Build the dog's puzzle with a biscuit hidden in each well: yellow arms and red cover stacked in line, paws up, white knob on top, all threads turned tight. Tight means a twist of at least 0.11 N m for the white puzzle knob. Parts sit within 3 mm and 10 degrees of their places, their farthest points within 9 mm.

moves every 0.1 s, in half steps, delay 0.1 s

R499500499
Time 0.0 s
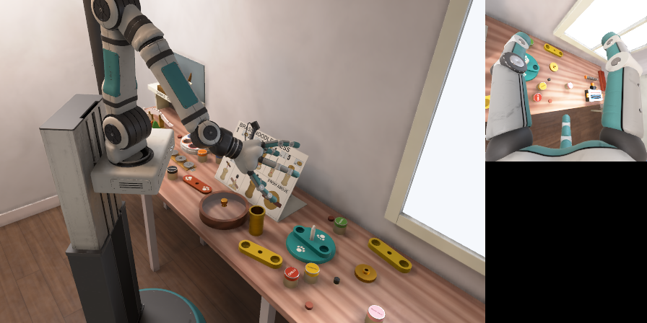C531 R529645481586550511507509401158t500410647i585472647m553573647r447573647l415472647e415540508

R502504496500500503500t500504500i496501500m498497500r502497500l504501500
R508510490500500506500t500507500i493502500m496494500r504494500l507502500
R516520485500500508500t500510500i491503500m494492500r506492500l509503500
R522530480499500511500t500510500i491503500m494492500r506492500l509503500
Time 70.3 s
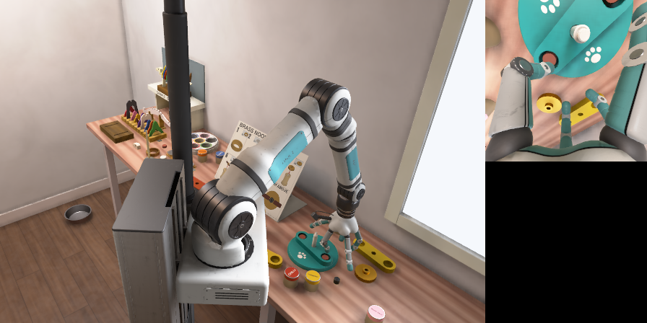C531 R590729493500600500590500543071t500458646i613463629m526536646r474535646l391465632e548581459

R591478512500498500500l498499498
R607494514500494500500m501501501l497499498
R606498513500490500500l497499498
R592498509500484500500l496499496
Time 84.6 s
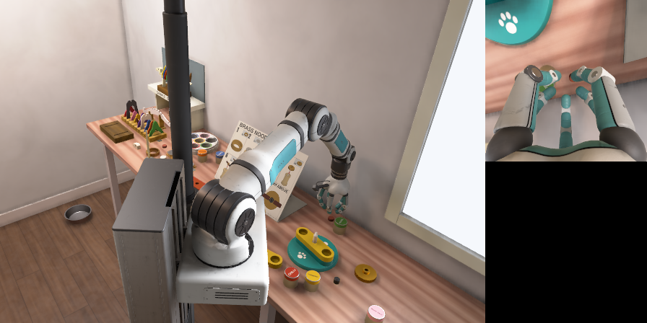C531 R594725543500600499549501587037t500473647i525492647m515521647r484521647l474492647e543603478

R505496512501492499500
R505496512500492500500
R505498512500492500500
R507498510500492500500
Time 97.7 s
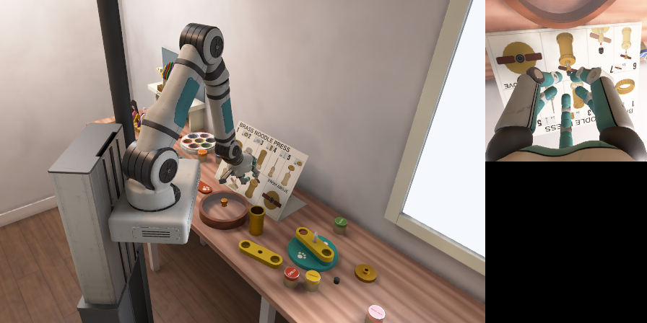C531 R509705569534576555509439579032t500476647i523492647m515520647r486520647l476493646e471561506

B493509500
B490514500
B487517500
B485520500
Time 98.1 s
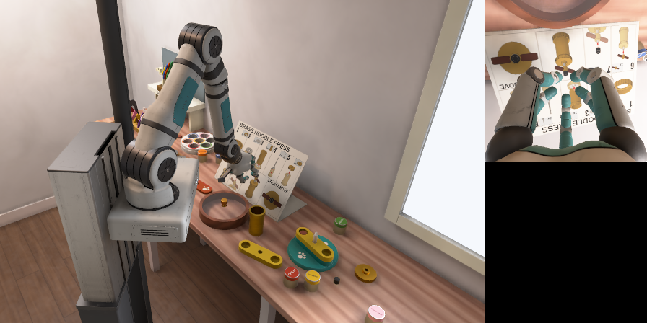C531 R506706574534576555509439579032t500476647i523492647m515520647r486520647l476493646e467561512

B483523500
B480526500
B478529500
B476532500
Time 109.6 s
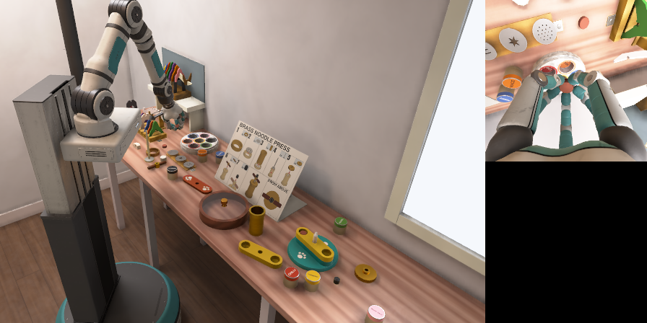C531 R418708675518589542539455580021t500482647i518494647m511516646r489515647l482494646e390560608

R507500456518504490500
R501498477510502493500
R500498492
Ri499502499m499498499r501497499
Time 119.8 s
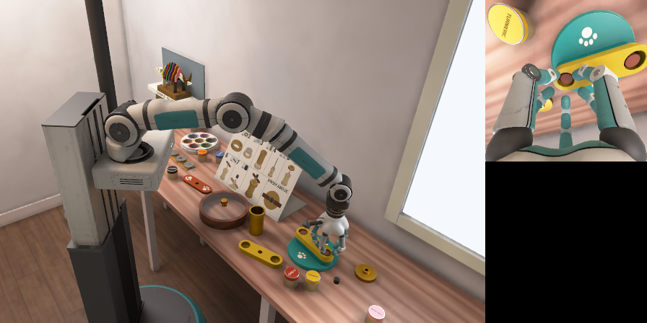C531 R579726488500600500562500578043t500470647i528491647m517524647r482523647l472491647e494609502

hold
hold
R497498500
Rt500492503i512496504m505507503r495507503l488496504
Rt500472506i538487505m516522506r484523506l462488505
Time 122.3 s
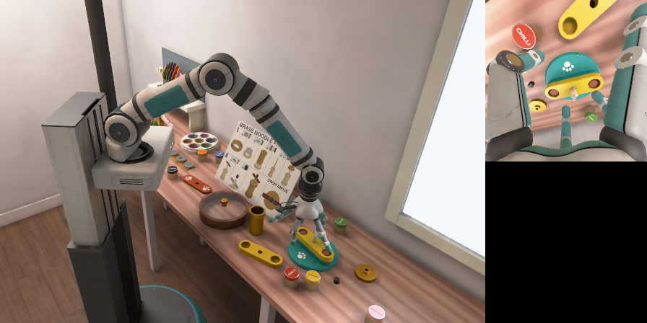C531 R554713491500600500560500580102t500437647i612464630m533546647r466546647l387463629e482580503

R426500507500496500500t500508500m493491500r507491500
R426502507t500508500m497496500r503496500
R427506509t500509500m497495500r503496500
R427510509500496503500t500510500r502497500
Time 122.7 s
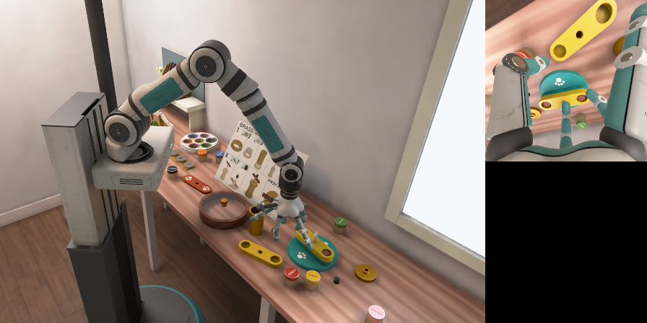C531 R537713494501600500558499582080t500448647i612464630m527537647r473538647l387463629e474570504

R429518508t500501499m499498499r501498499
R434526508500496500500t500501499i499500501m498497499r502497499l502501501
R449534506t500502500i500500499m499500500r501499500l500501500
R464538502500496500500t500504500l499500499
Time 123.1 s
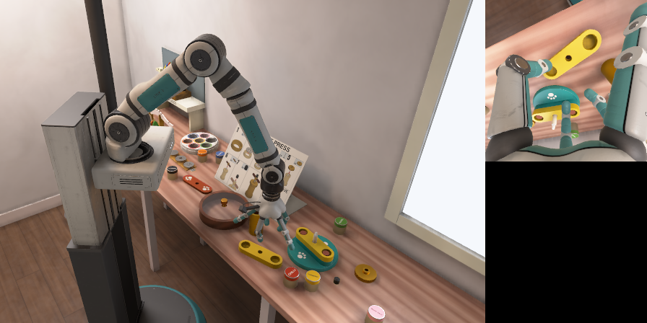C531 R525718495500600500555500583073t500452646i612464630m525534646r475535646l389464630e472568505

R480536502t500504500
R492526500t500501500m499499500r501499500l500499500
R497514500t500501500i502499498r501498500l503501503
R499504499t500502500i504499496m501500500r500499500l501500500
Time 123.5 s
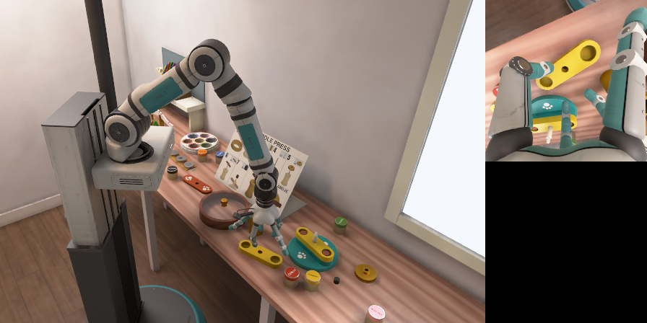C531 R521725496500600500554500584070t500455646i609465633m524534647r475534647l387463629e475571504

Ri503499497m500499500r501499500l501501501
Ri504499496m501500500r499501500l498500499
hold
hold
R499520499
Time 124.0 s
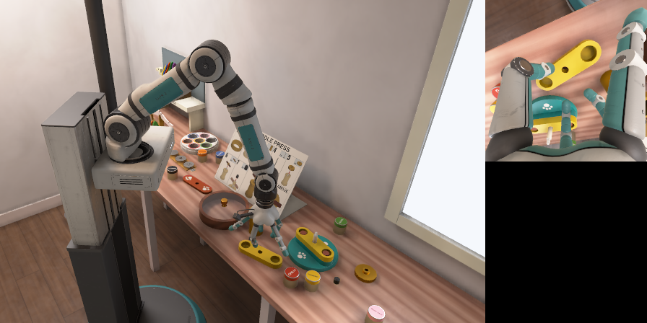C531 R521725496500600500554500584068t500457646i608465633m525534647r475534647l387464630e476572504

R497544500l499499499
R497558500500498500500
R497558500
R497550497
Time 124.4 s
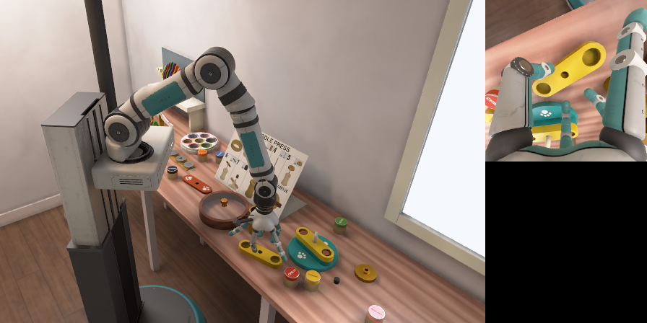C531 R521735496500600500554500584069t500457646i608465633m525534647r475534647l388463630e482580503

R496536498
R499524499
R497514500
R497506500
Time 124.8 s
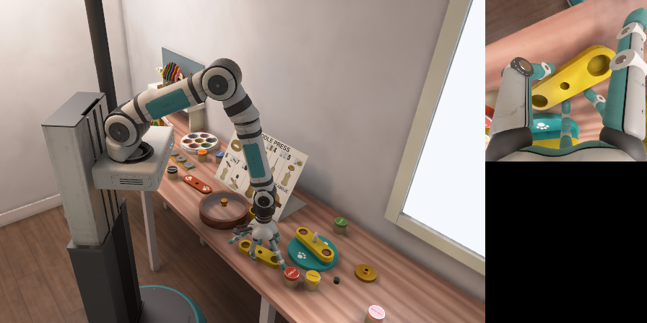C531 R521742496500600500554500584069t500457646i608465633m525534647r475534647l387463629e484584502

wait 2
Rt500501500m499498500r501499500
Rt500504500m496496500r503496500
Rt500508500m495493500r505493500
Rt500510500m493491500r507491500
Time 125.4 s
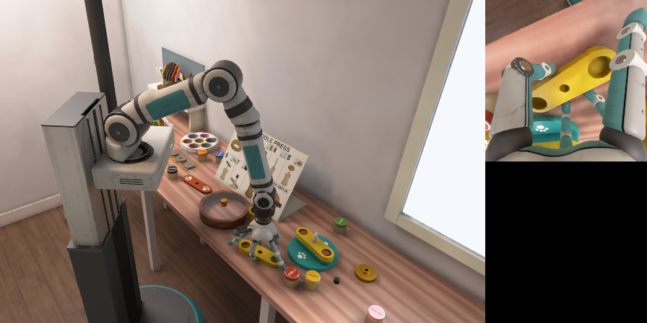C531 R521743496500600500554500584066t500459646i608465633m524532647r476533647l387463629e485585502

Rt500510500m497495500r506492500
Rt500502499m498497499r501498499
R499500499t500508496i502499498m495493496r504494496l502501502
Rt500515493i499500501m492488494r507489494l505502505
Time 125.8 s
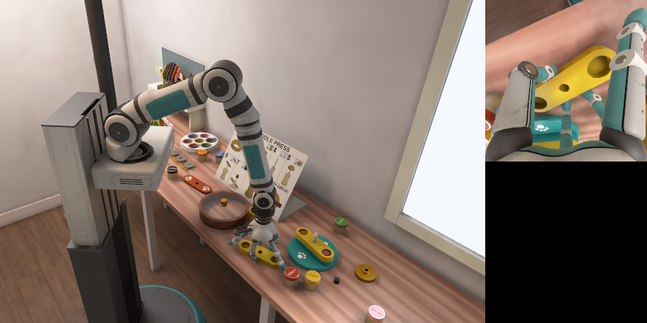C531 R521743496500600500554500584056t500463647i608465633m521529648r479529647l387463629e485585502

R499498499t500517493i496501503m492487494r508488495l507502506
R497490500t500517493i495502504m492487494r507488495l507502506
R497478500i495502504l506502505
R500458500i494502504l506502505
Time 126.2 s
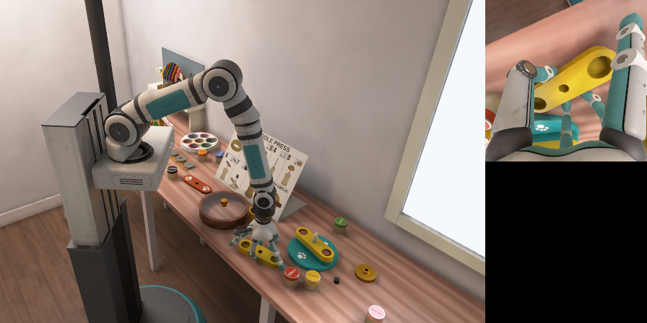C531 R521741496500600500554500584053t500464646i603467637m519528646r481528646l395466636e484584502

R503440500500502500500m493487494
R510422499500506500500
R520414501500508500500i496501502m494486495l502501501
R538414503500512500500i495501503r506488495
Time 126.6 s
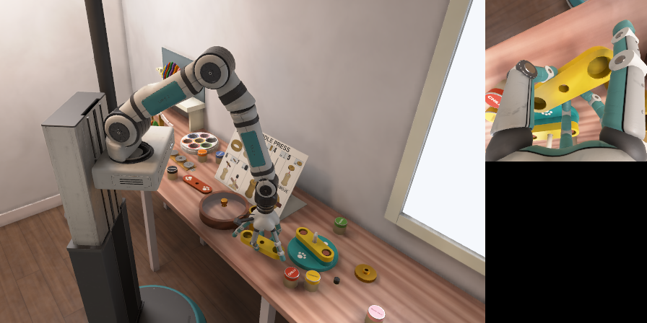C531 R524726496500600500557500582053t500464646i598468641m519528646r481528646l400467640e477573504

R552424507501516501500
R569442508501518501500t500517493i496501502r505488495l504501502
R582458507500518500500l505502503
R589476509500518500500l506502503
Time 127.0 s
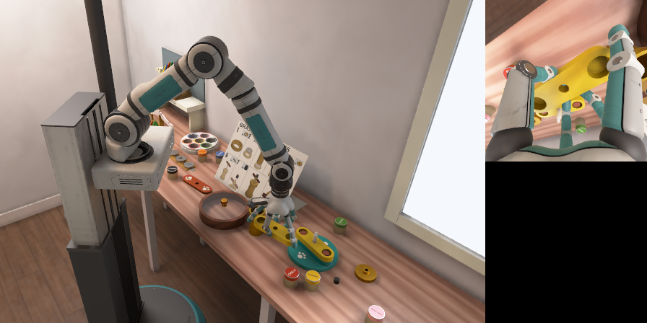C531 R535714497500600500565500576053t500464646i593470644m519528646r481528646l402468641e474570506

R592488509501518499500i498501501m494486495l505502503
R593496510501518499500
R590496510500518500500i497501501l504501502
R582498510499518499500
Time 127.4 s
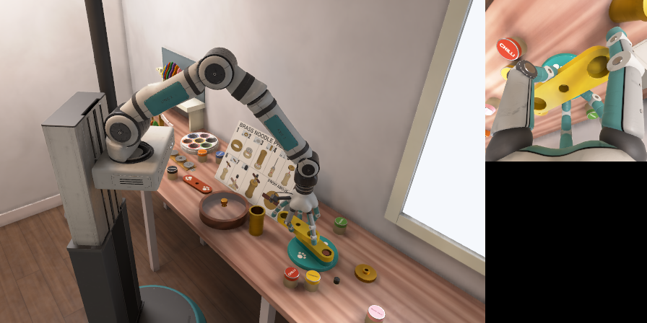C531 R558712500499600500576501565053t500464646i590471645m520528647r481528646l408470644e483581508

R572498508500518497500
R554498506500516497500m495485494r504487495
R537498502501512499500
R517498501
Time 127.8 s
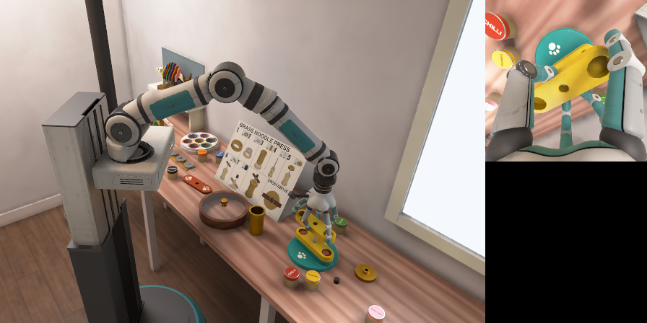C531 R570712501500600500583500556053t500464646i589471645m520527646r480527646l410471645e488589509

hold
R499498499499500499500
hold
hold
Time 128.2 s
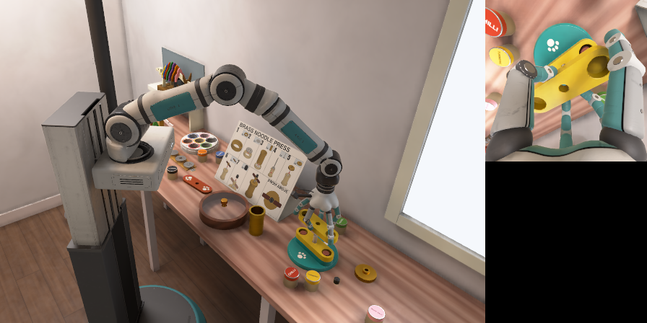C531 R571712501500600500583500555053t500464646i589471645m520527646r480527646l410471645e488590509

hold
Rm496485494r503487496l501500500
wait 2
R497508500
R496518501
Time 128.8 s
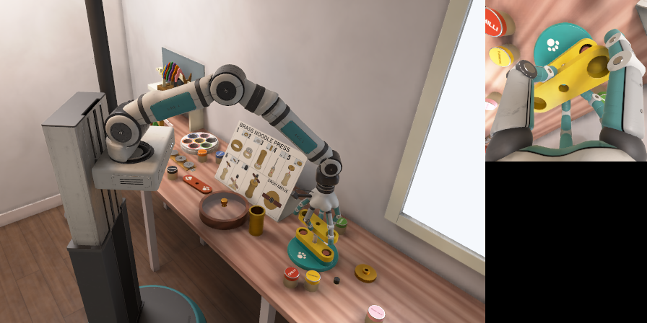C531 R571713502500600500583500555053t500464646i589471645m520527646r480527646l411471645e488591509

R496524501
R497526500
R499524499
R499520499
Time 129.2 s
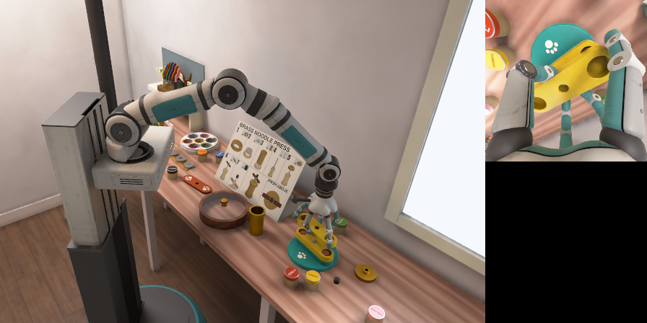C531 R571719502500600500583500555053t500464646i589471645m520527646r480527646l411471645e490594509

R497516497
R497514497
R497518500
R497524500
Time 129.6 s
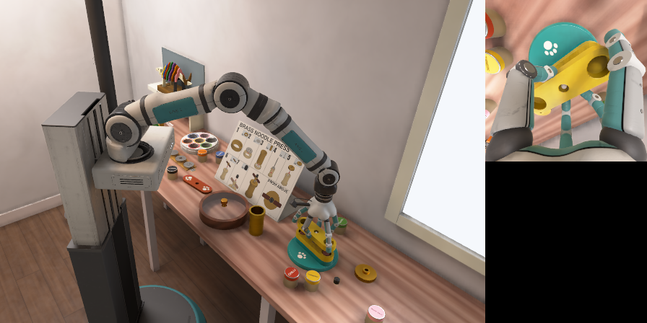C531 R571722502500600500583500555053t500464646i589471645m520527646r480527646l411471645e491596509

R499526499m497485495r502487496
R499524499
R497518500
R497508500
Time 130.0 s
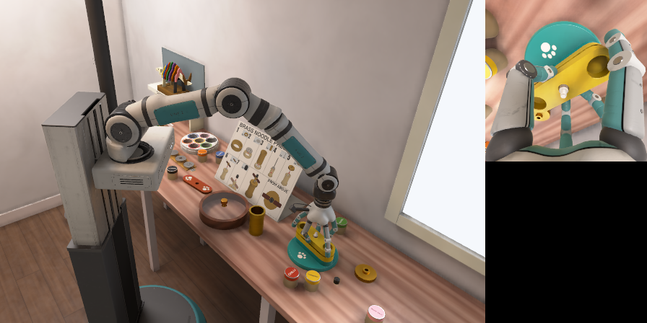C531 R571728502500600500583500555053t500464646i589471645m520527646r480527646l411471645e492600509

hold
hold
R499500499t500514495m496490496r503491497
R499502499t500505499m499496499r500497499
Rt500499500m501500500r499500500
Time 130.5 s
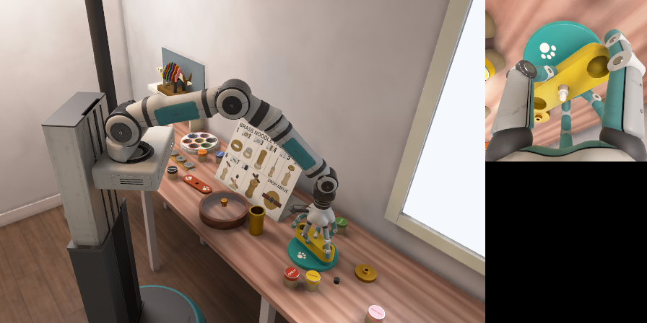C531 R571729502500600500583500555054t500463647i589471645m520528647r480528646l411471645e493601509

Rm501500500r499500500
Rt500499500m501500500r499500500
R496496498m501501500r499501500
R496480498t500498500m502502500r498502500
R499464499t500495500i508497496m505506500r495506500l492498496
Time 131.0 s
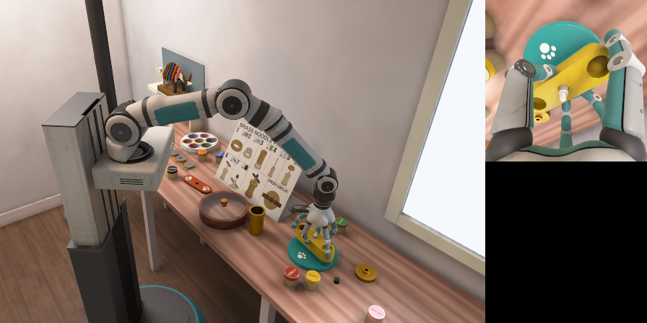C531 R571728502500600500583500555058t500461647i589471645m521529647r479529646l411471645e492600509

R499468499i513496492l487496492
R497484500i513496492m503504500r497504500l487496492
R499494499t500501500i513496491l487496492
Rt500501500i509497493l491497494
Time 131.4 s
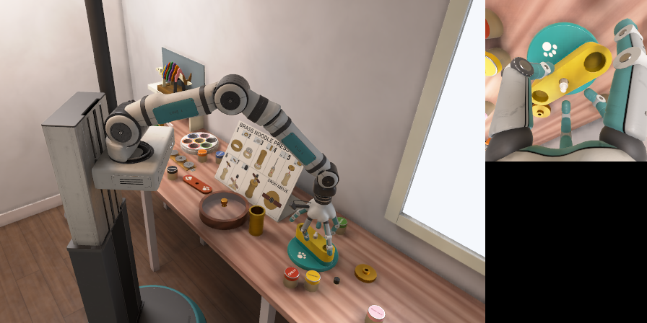C531 R571724502500600500583500555070t500457647i603467637m525534647r475534646l396466637e491597509

Ri507498494l491497493
Ri505498496m499500500
Ri505498497l496499497
Rt500493502i500500501m504505502r496505502l502501502
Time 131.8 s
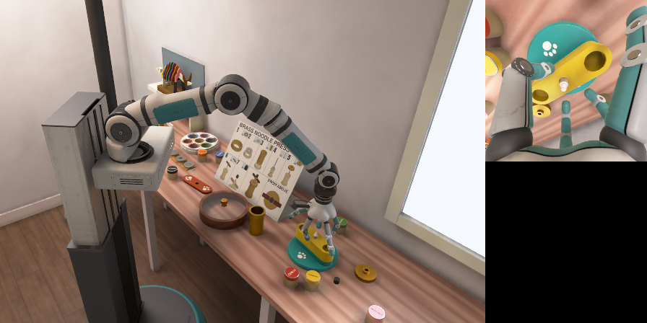C531 R571724502500600500583500555069t500457647i610464631m525535647r475535646l389464631e491597509

Rt500479504i489504509m513518504r487518504l511504509
Rt500464502i479507514m522530502r478530502l520506513
Rt500460498i477508514m523532498r477532498l522507513
Rt500474496m516522496r484522496l516505508
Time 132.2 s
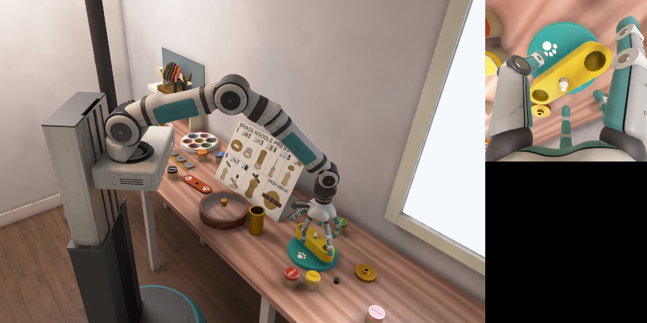C531 R571724502500600500583500555137t500422650i594469643m545562650r455562650l406469643e491597509

Rt500487497
Rm503504498
hold
R497496500t500505499i497501500m499499499r501499499l502501500
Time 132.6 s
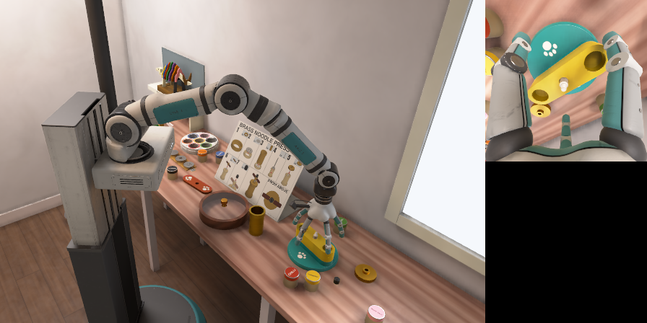C531 R571724502500600500583500555158t500409647i586472647m553572647r447572647l414472646e491597509

R497484500t500509500i494502500m497496500r503496500l505502500
R499466499t500511500i492502500m495494500r505494500l508503500
R499444499t500510500i491503500m495493500r506493500l510503500
R496426498t500508500i491503500m494492500r506492500l510503500
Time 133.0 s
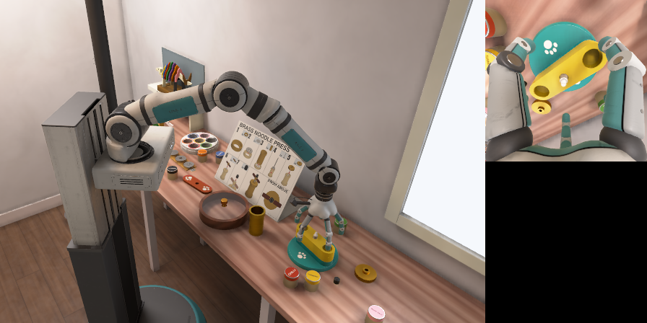C531 R571717502500600500583500555144t500422647i577475647m548566647r453566647l423475647e489593509

R497404500t500505500i490503500m494491500r506491500l510503500
R496390501t500504500i490503500m494491500r506491500l510503500
R491386505500500494500t500504500i490503500m494491500r506491500l511503500
R490388509499502487500t500506500i490503500m493491500r507491500l511504500
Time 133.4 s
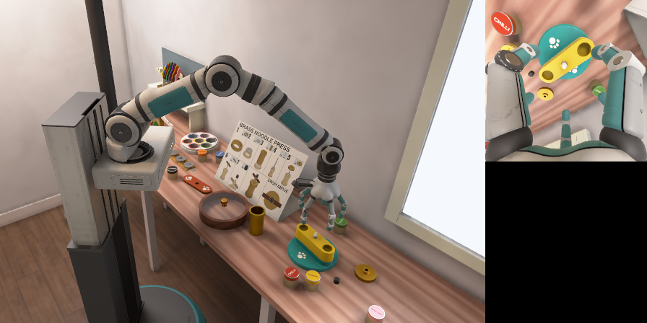C531 R571696502502600500583498555123t500428647i565479647m540555647r460555647l435479647e482579510

R484390515500504482500t500507500i489503500m493491500r507491500l511504500
R478392523500504479500t500508500i489503500m493491500r507491500l511504500
R470398532500502476500t500508500i489504500m493491500r507491500l511503500
R464406543501504475500t500508500i489504500m493491500r507491500l511503500
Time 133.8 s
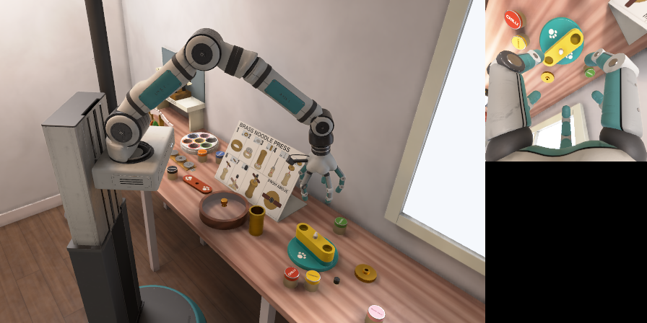C531 R568676506515599499584487553102t500436647i554482647m533546647r467546647l446483647e471566512

R453418556503504476500t500508500i489504500m493491500r507490500l511504500
R445434568504504478500t500508500i489504500m493490500r507490500l511504500
R438456578507502478500t500509500i489504500m493490500r507490500l512504500
R435474583509502481500t500510500i489504500m493490500r507490500l512504500
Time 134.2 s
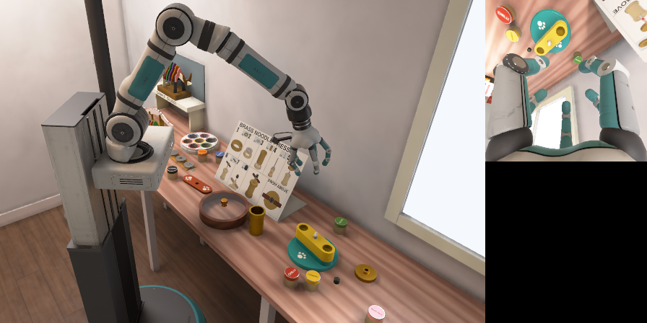C531 R558660519533594500581471551077t500446647i541487647m525535647r475535647l459487647e451551516

R432488586511502482500t500511500i489503500m493490500r507490500l512504500
R430496584514502482500t500511500i489503500r504494500l507502500
R430500584515500484500t500511499i494502499m496495499r503495499l505502499
R430498584516500485500t500511499i495502499m497496499r503496499l504501499
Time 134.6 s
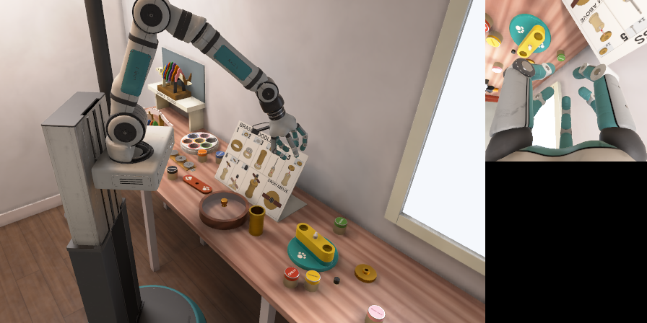C531 R543658541547588508576454546049t500461647i528491647m517524647r482524647l471491647e432543520

R432498586518500487500t500511500r502497500l503501500
R432500586519500491500t500502499i495502499m497496499r503496499l504501499
R433500587520498493500t500506497i488504495m493490495r507490495l512504495
R435500589520498495500t500502500i500500501m500500501r500501500l501500500
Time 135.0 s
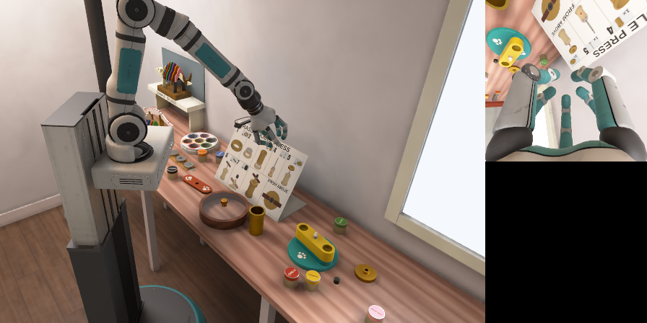C531 R529658560554582519572443539035t500470646i522493645m514519645r486519645l477493645e422541521

R437498592520498498500t500502500i499500500m499499500r501498500l502500500
R443498595521498500500t500507498i493502497m496494497r504494497l507502497
R445500598521496503500t500500501i504499501m502503501r498503502l496499502
R448500601519496507500t500500501r497505502
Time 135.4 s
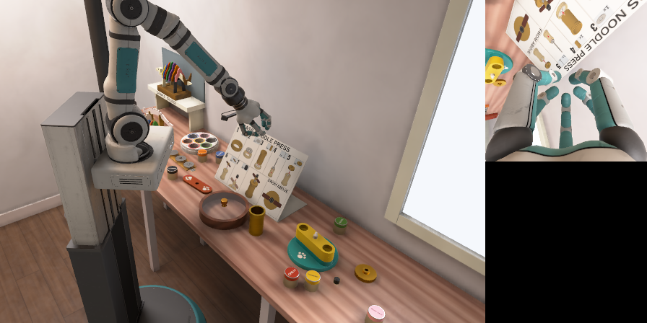C531 R518658577555578530571437532025t500475645i518494644m511515644r489515644l482494644e418540521

R451500604518496508500t500498502m505506503
R455498605517496509500r498503501l497499501
R458496605515498511500
R460496608514498512500
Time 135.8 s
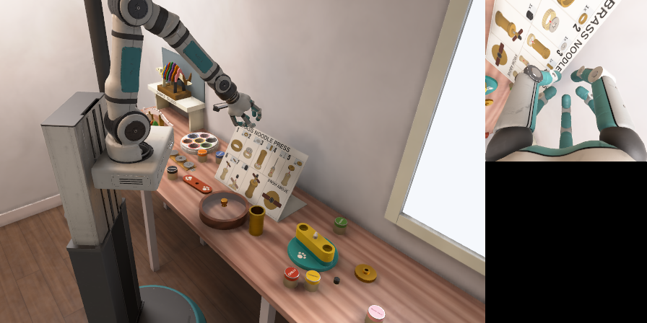C531 R508658601549577542575439525036t500473647i525492646m515521647r485521647l475492647e420541526

R463496609509498513500
R466498609508498515500
R467498610505498514500
R468498607503498516500
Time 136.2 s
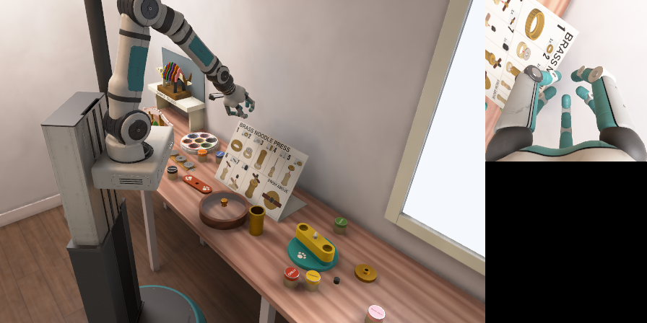C531 R502658622542578547580444523036t500473647i525492646m516521647r485521647l475492647e423543532

R468496607502500517500
R468498605499500517500
R469506603496500517500
R471518602495500518500
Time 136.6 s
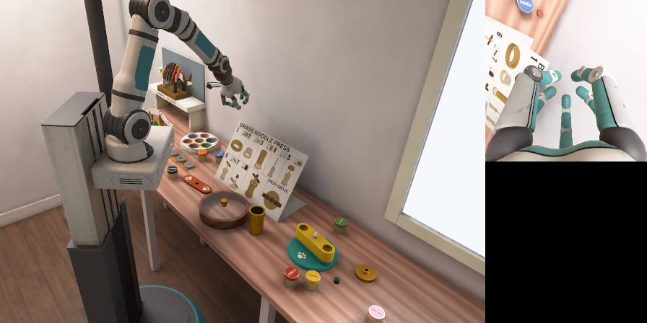C531 R494658648531584546587456523036t500474647i525492646m516521647r485521647l475492647e429548548

R472538595493500517500
R476556584491502514500
R480574567488502514500
R483588556488502514500
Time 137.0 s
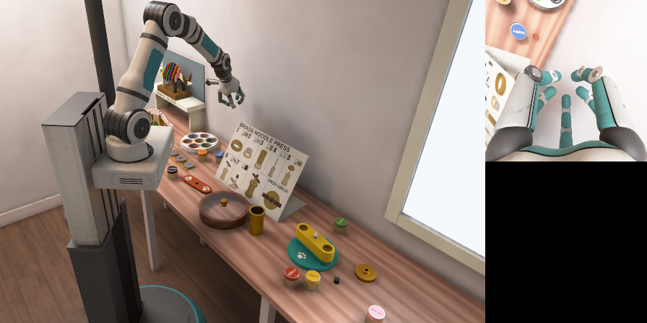C531 R489670666521590538591468525036t500474647i525492646m516521647r485521647l475492647e435560565

R488598540485502513500
R490600531484504512500
R492602524482504510500
R495606518481504512500
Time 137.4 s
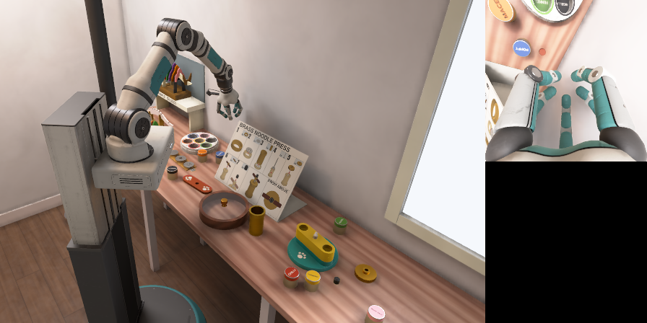C531 R487689673514595528594478525036t500474647i525492646m516521647r485521647l475492647e439572577

R497608511481504512500
R498606507481504512500
R498594504480504510500
R499582501480504510500
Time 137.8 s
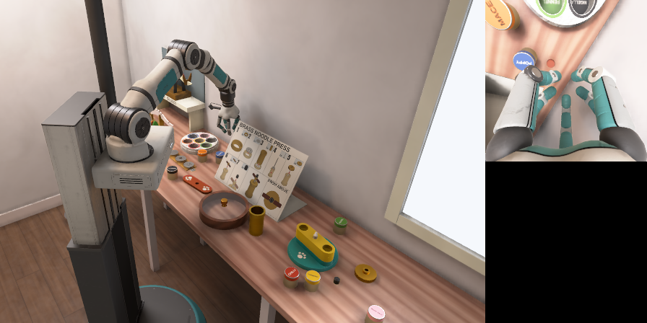C531 R487715676505599511597492525036t500474647i525492646m516521647r485521647l475492647e445598591

R497562500481502509500
R499542499485502508500
R499520499
hold
